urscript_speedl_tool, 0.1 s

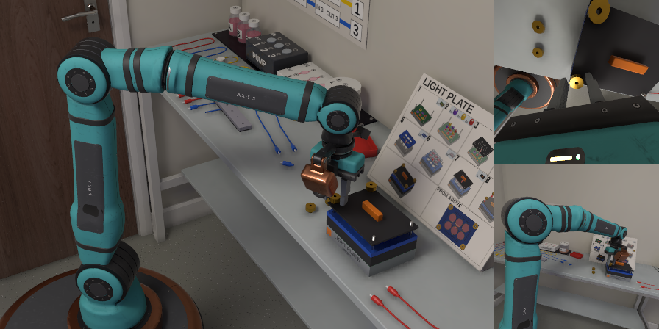R 181 996 1343, 0 100 0, 83 0 -56, 33. Base. Camera 1110, -1 56 83, 100 2 0

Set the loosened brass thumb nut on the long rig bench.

speedl(in_tool([0.000, 0.003, 0.003, 0.00, 0.03, 0.06]), a=5)
rq_move(178)
set_base([0.000, 0.000, 0.00])
